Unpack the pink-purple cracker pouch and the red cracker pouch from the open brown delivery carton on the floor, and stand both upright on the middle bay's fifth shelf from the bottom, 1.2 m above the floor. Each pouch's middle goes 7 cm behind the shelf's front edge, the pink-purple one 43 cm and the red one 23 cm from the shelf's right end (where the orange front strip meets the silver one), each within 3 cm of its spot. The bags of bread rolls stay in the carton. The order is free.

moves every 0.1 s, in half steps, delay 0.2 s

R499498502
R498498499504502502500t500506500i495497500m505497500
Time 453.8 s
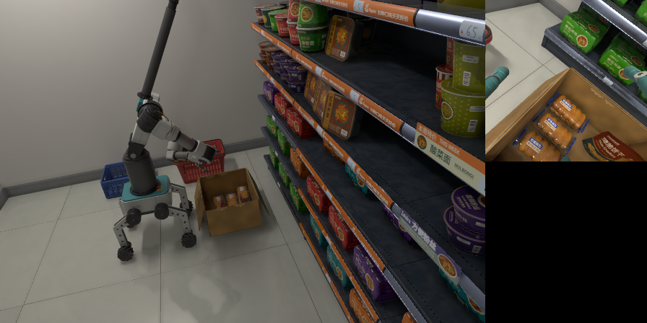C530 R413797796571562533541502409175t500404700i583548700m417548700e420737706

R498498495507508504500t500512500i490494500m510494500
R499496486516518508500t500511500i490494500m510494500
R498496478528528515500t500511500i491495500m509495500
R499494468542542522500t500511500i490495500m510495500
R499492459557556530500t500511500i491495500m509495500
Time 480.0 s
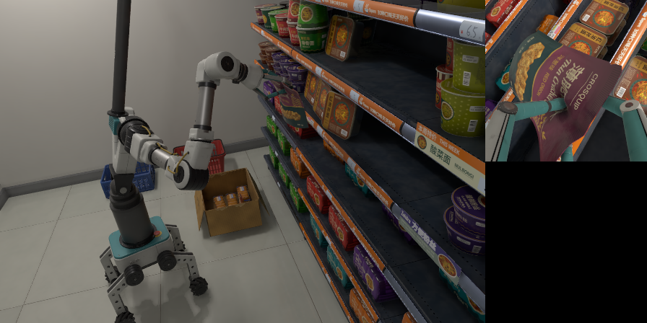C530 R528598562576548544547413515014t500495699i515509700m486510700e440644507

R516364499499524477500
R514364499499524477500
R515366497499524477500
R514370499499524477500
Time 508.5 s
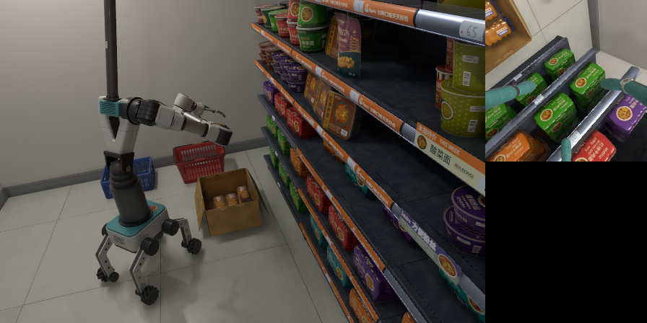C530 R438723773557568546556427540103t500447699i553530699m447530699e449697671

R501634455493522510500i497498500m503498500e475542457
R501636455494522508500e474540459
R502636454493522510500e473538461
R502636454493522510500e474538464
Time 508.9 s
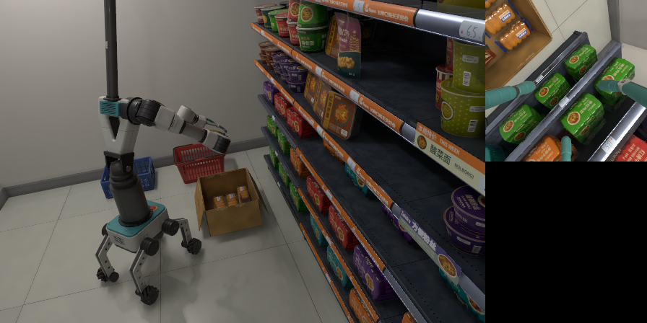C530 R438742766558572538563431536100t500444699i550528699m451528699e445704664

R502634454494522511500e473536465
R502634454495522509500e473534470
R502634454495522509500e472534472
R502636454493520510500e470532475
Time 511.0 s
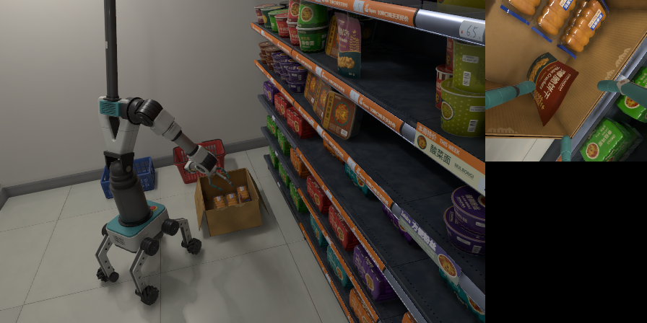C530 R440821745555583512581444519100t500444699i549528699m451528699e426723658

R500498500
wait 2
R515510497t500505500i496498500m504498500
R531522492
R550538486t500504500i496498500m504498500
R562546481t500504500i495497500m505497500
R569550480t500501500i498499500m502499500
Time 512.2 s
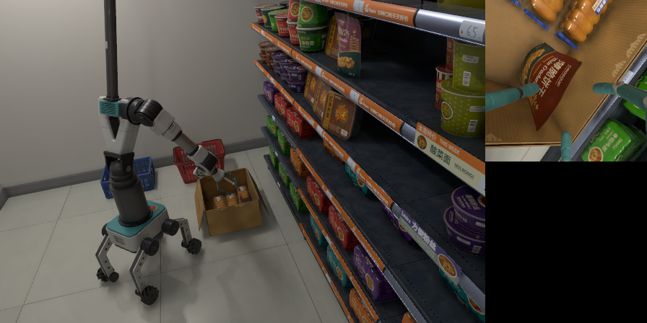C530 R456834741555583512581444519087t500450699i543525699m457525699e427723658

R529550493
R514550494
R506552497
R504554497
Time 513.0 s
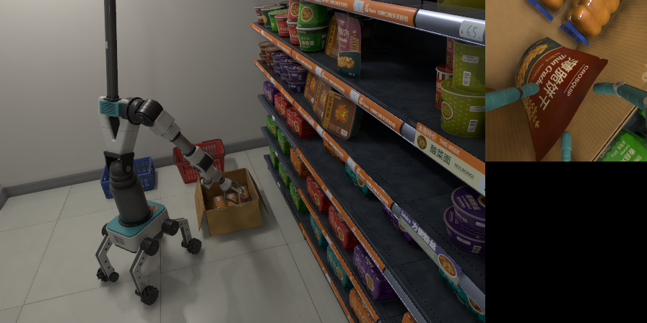C530 R461851740554583513581444519087t500450699i543525699m457525699e418727665

hold
hold
hold
hold
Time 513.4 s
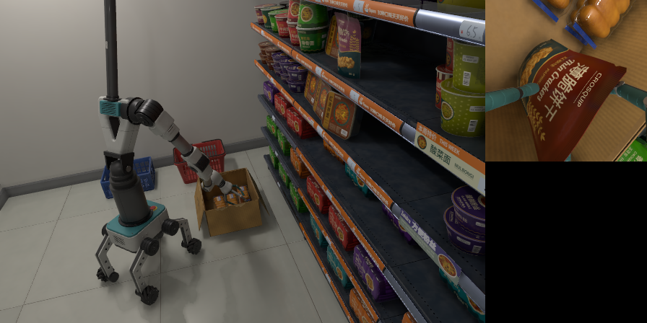C530 R461855740554583513581444519087t500450699i543525699m457525699e414729668

hold
Rt500507500i493496500m506496500
Rt500505501i495497501m505497501
Rt500504501i495497501m505497501
Rt500504501i495497501m505497501
Rt500505500i494497500m506497500
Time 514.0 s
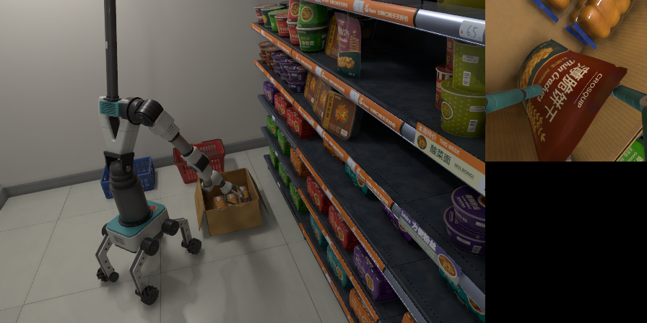C530 R461855740554583513581444519075t500455700i538522700m462522700e414729668

Rt500506500i494497500m506497500
Rt500506500i494497500m506497500
Rt500505500i495497500m505497500
Rt500505500i495497500m505497500
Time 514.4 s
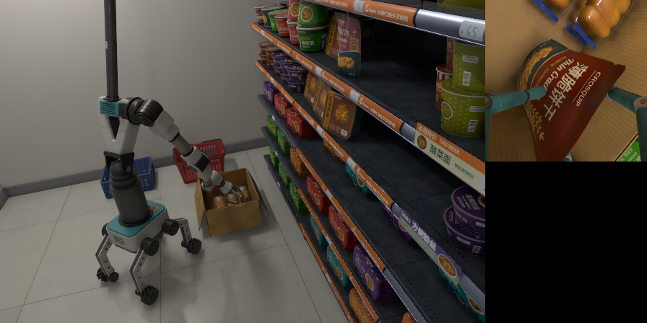C530 R461855740554583513581444519057t500464701i530517701m470517700e414729668

Rt500505500i495497500m505497500
Rt500505500i495497500m505497500
Rt500505500i495497500m505497500
Rt500505500i495497500m505497500
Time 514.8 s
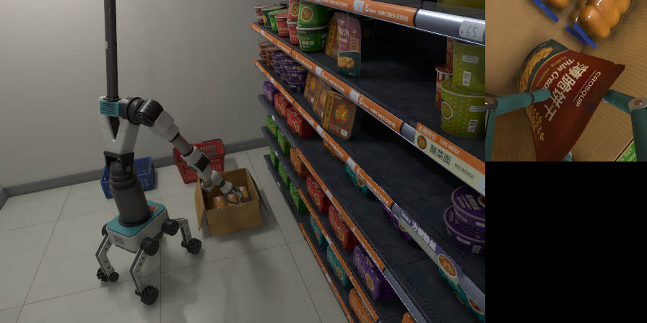C530 R461855740554583513581444519045t500469701i524514701m476514700e414729668

Rt500505500i495497499m505497499
Rt500505500i495497499m505497499
Rt500505499i495497499m505497499
Rt500506500i495497500m505497500
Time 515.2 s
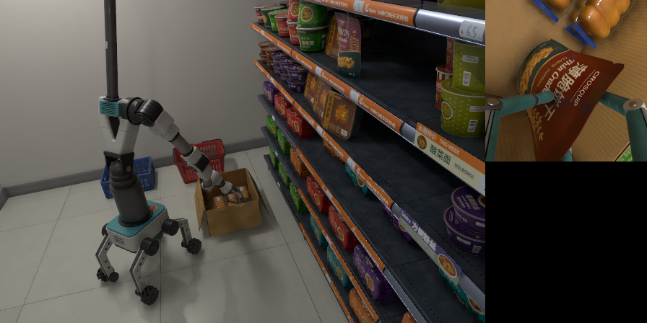C530 R461855740554583513581444519032t500475701i518511700m482511700e414729668

Rt500505500
Rt500505500
Rt500506499
Rt500506499
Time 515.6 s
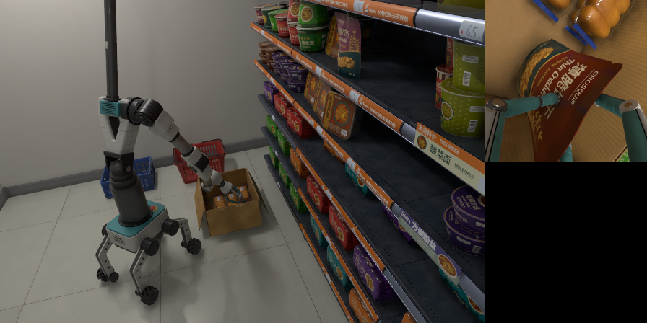C530 R461855740554583513581444519021t500482700i514508700m486508700e414729668

Rt500506499
Rt500506499
Rt500506499
Rt500506499
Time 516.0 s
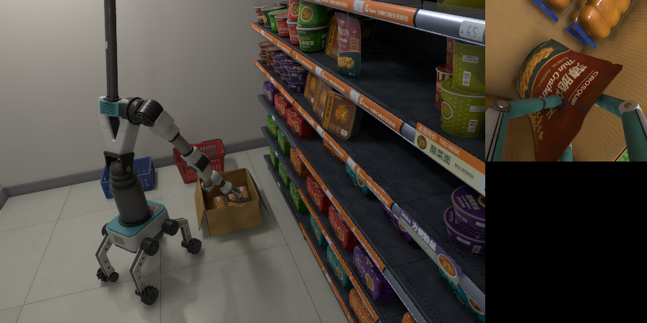C530 R461855740554583513581444519017t500487700i514509700m486509700e414729668

Rt500506499
Rt500506498
R498492499t500507498
R498476499e520490492
R500458500
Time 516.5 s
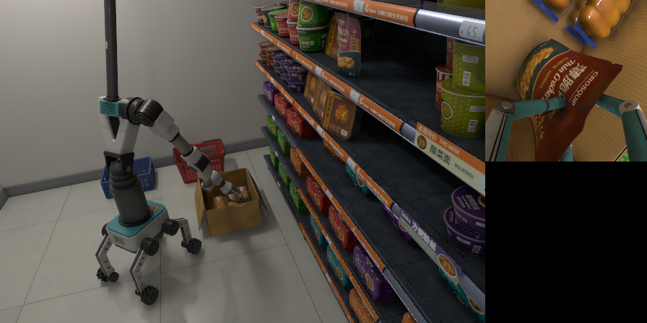C530 R461855740554583513581444519014t500493699i514509700m486509700e414729668

R500442500t500505499
R500430500
R500412500
R500394500e562466451
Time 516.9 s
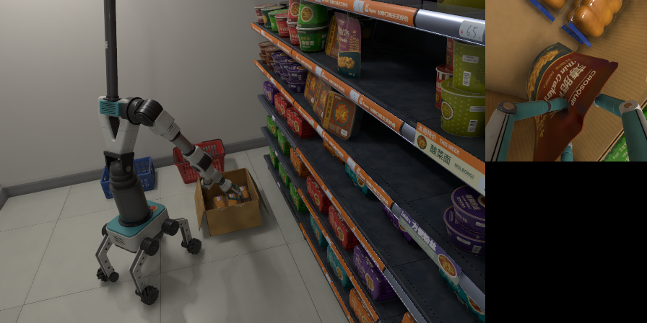C530 R461848740554583513581444519013t500495699i514509700m486509700e420726663

R498378499e567460450
R498370499e565456453
R498364499e559454457
R500362500e554454463
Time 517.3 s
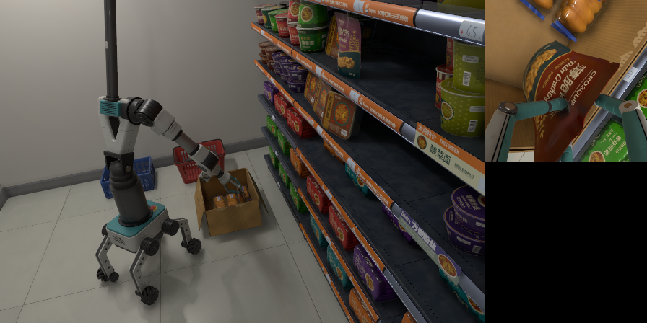C530 R461828740554583513581444519013t500495699i514509700m486509700e431720655

R500362500e549454467
R498364499e546456472
R498364499e543456475
R498364504e540458480
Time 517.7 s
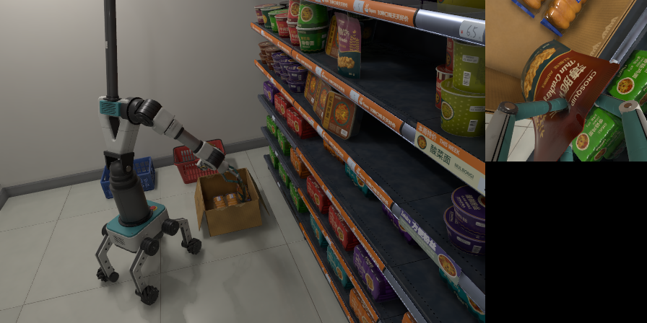C530 R461807740554583514581444519012t500495699i514509700m486509700e439713649

R498364508499496497500e536458487
R495366513499494497500e533460493
R493364521501490494500e532462499
R490362531504486493500e529464504
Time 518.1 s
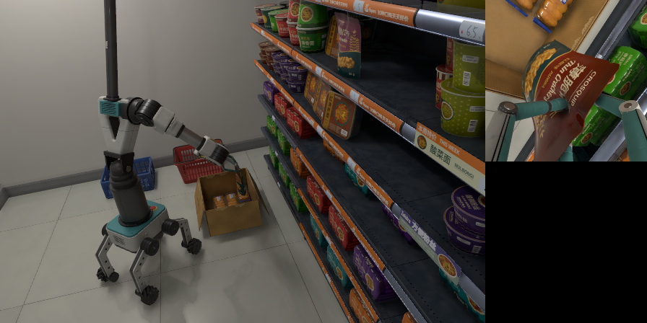C530 R461789741554583514580444520012t500495699i514509700m486509700e445706646

R490362540505482491500e528466510
R489360546506478489500e526466516
R487360550506476489500e525466520
R487362550506476489500e524464524
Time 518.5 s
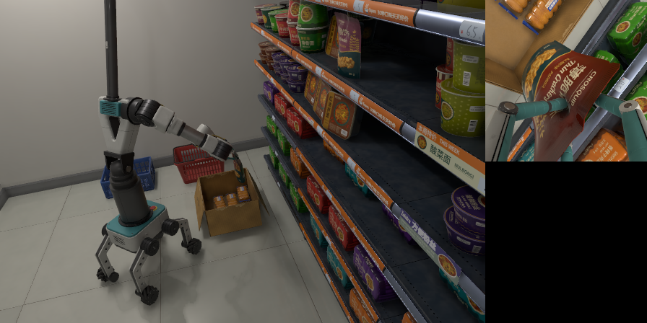C530 R460765748556580523575439527012t500495699i514509700m486509700e450700647

R486362552506476489500e523464526
R486362552507476488500e521464529
R486362552507476488500e522464532
R488362553507476488500e521462534
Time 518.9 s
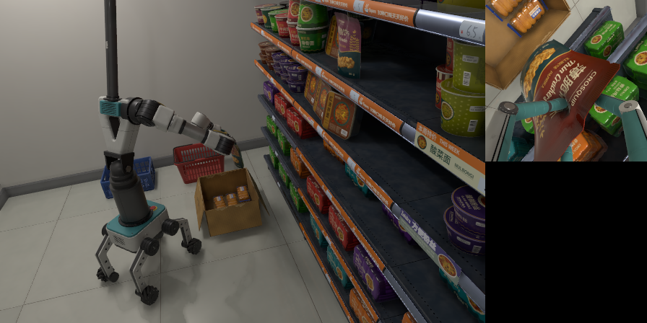C530 R458743757557575533567434534012t500495699i514509700m486509700e453695651

R488362553506476489500e521460534
R488362553506476489500e520458535
R486362552506476489500e519458537
R487366550507476488500e517458536
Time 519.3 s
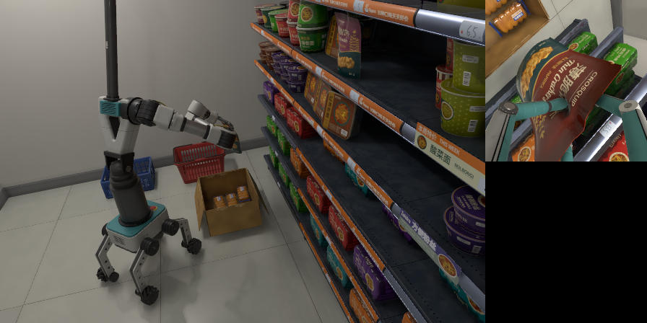C530 R457724765557571541559430540012t500495699i514509700m486509700e457689656

R488370548506476489500e515458535
R489384542506480489500e514460533
R491404534505484491500
R491430525503488495500
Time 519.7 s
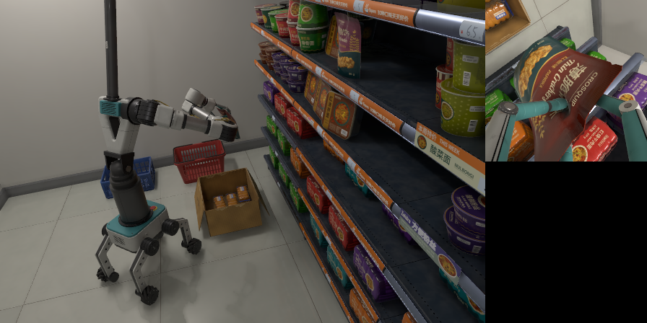C530 R455704774555567550550426544012t500495699i514509700m486509700e459682663

R494456515502492496500
hold
hold
hold
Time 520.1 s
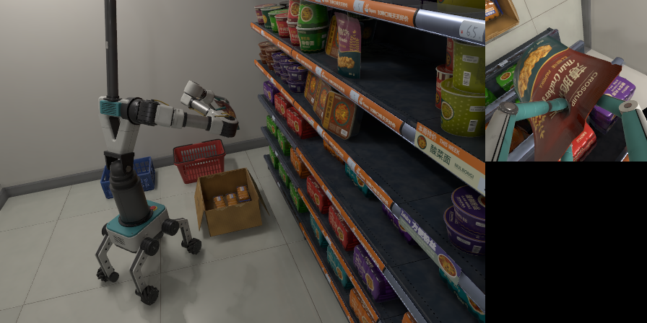C530 R454695777554565554546424546012t500495699i514509700m486509700e460679666

hold
hold
hold
hold
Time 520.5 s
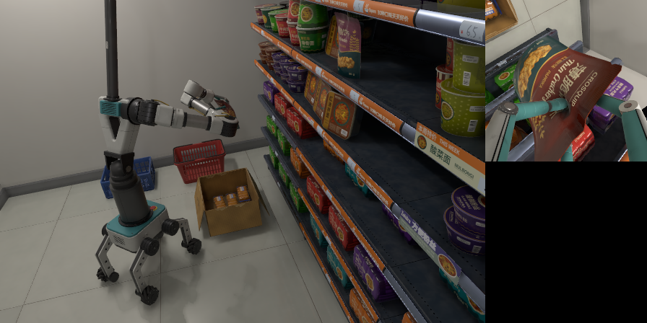C530 R454695777554565554545424546012t500495699i514509700m486509700e460679666

B500499499
B497494496
B493487489
B488479480
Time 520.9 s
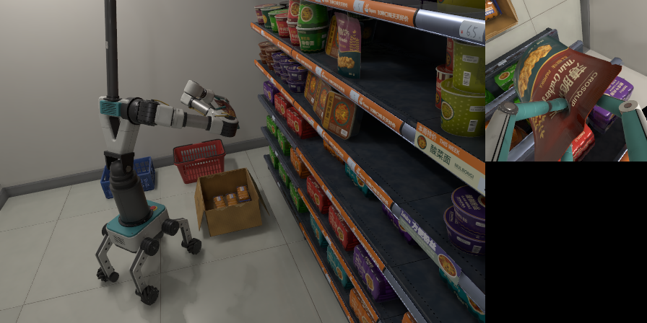C530 R456695775554565554546424546012t500495699i514509700m486509700e461679664

B484471472
B480464466
B476458460
B472453454
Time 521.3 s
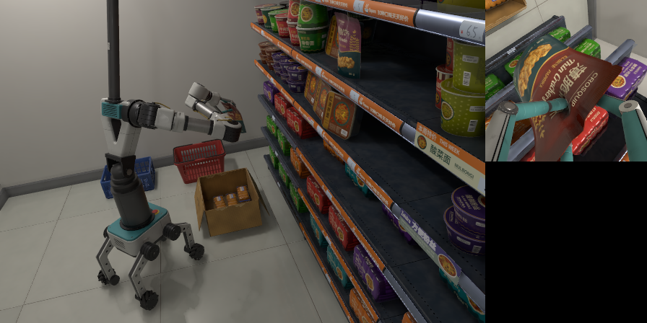C530 R470695753558565549549424542012t500495699i514509700m486509700e468679640

B469449449
B467445445
B465443443
B464441441
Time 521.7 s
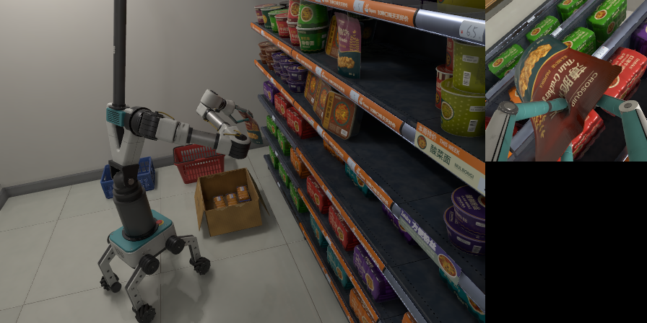C530 R495695705565565540555424534012t500495699i514509700m486509700e475679594

B464441441
B464442442
B466444444
B468446447
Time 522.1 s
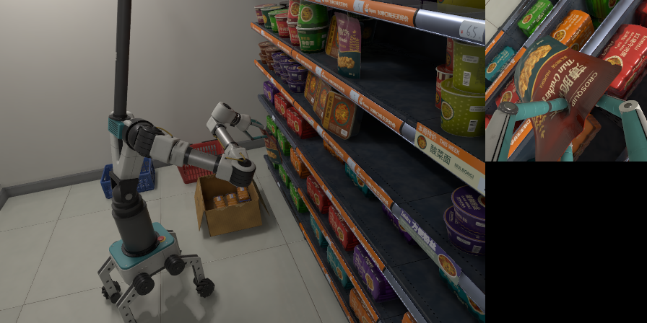C530 R515695644571565528560424524012t500495699i514509700m486509700e475679539

B471450451
B473456456
B477462462
B482468469
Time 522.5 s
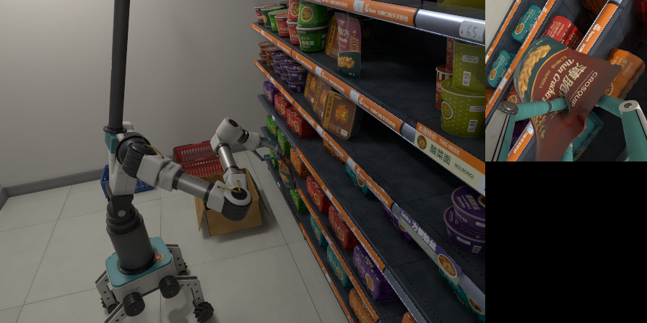C530 R522695591574565518563424515012t500495699i514509700m486509700e467679494

B487476476
B491484484
B495492492
hold
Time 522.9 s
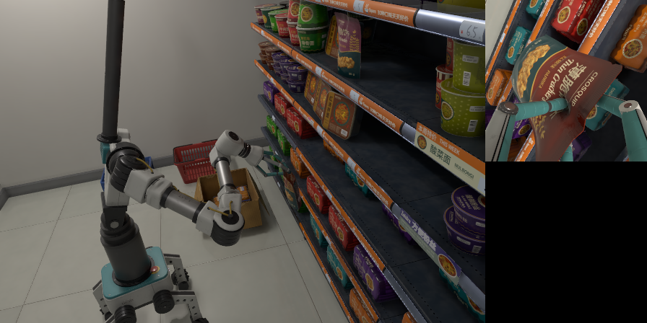C530 R523695564575565512564424510012t500495699i514509700m486509700e461679472

hold
hold
hold
hold
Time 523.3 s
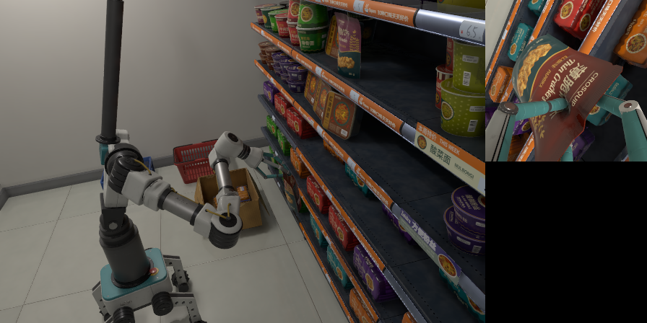C530 R522695564576565511564424510012t500495699i514509700m486509700e461679471

hold
hold
hold
hold
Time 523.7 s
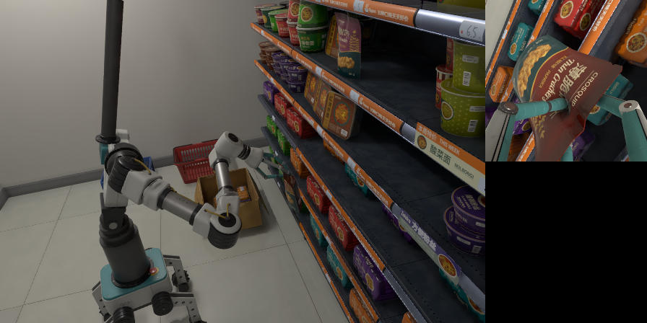C530 R523695563575565511564424510012t500495699i514509700m486509700e460679470

hold
hold
hold
R499476493
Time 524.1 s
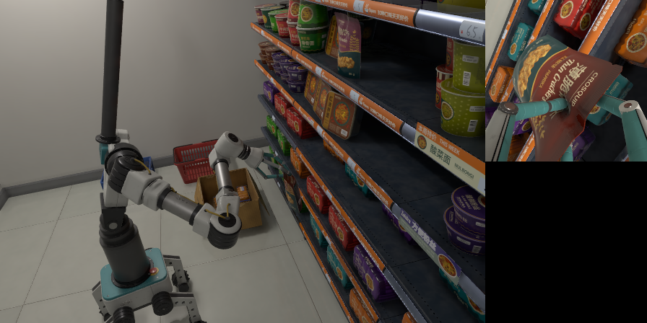C530 R523695563575565511564424510012t500495699i514509700m486509700e460679470

R499452484501498498500
R502418471504498497500
R503394461504496497500
R505374453505496498500e497438455
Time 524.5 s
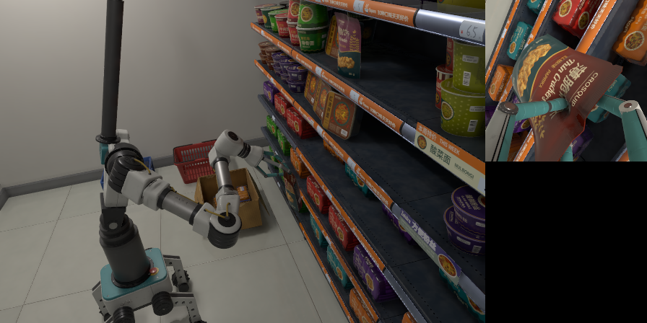C530 R523690561576564512564423509012t500495699i514509700m486509700e461677468

R505364448505494498500e495430454
R503358447505494498500e494430456
R503356447505494496500e494434460
R503356447505494496500e492436464
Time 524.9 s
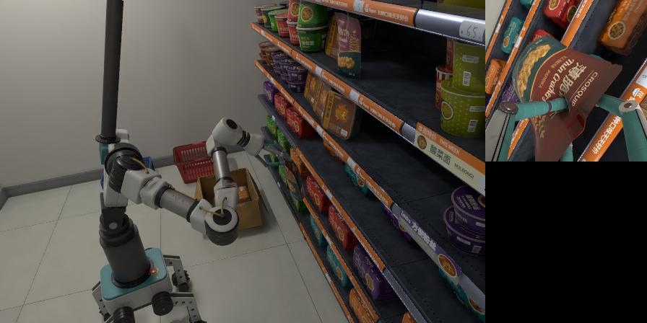C530 R524670553576563516563423509012t500495699i514509700m486509700e460667462

R504356446505496496500e494438469
R506356446506496497500e492440476
R505358448506496497500
R507358447505496496500
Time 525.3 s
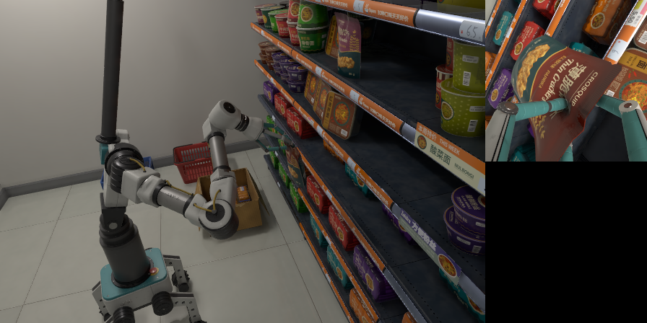C530 R526648545577561520561421509012t500495699i514509700m486509700e460656458

R507358447504496493500
R510358447503498490500
R514360448503498490500
R515364449502500488500
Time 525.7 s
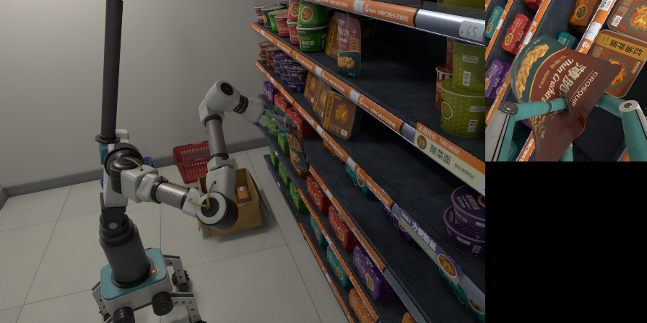C530 R528626537578559523559419508012t500495699i514509700m486509700e460648457

R517368450502500488500e503450504
R518372453501500485500
R520372454502502483500
R522374455500502482500
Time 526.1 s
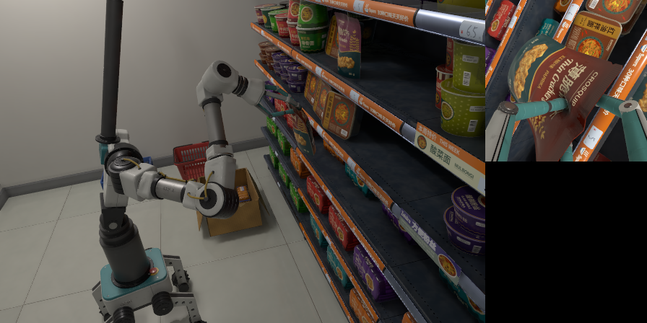C530 R531605528581554524554416507012t500495699i514509700m486509700e461639458

R524376454501504480500
R527378453500504479500
R529378454499506477500
R529380454499506477500
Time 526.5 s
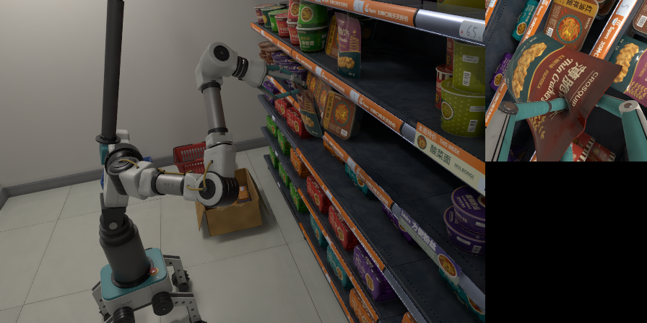C530 R536585521586546523545411506012t500495699i514509700m486509700e462631462

R529380454499506477500e498458512
R530384457499506477500e496456512
R527388458499506477500
R523406465500506479500
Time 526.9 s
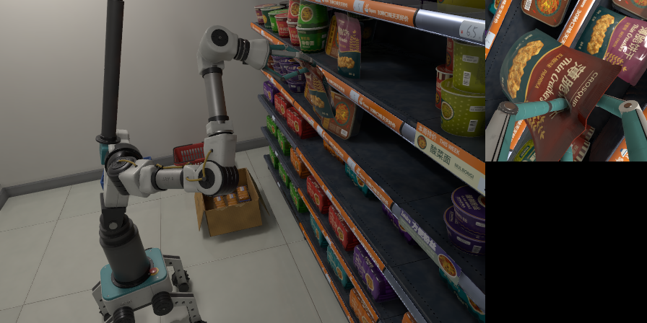C530 R542566513591535520535406505012t500495699i514509700m486509700e463623465

R518430475499504484500
R510456485
R502474492
hold
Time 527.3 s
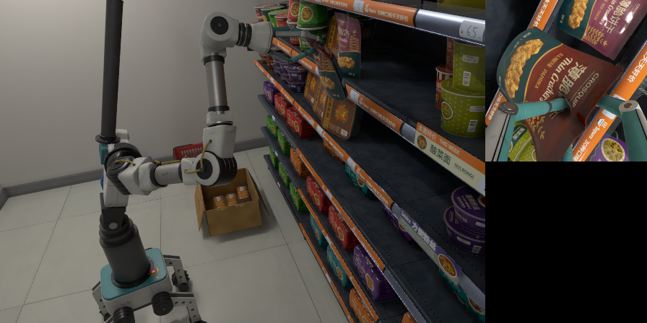C530 R546553508594527518527404505012t500496699i514509700m486509700e462618467

hold
hold
hold
hold
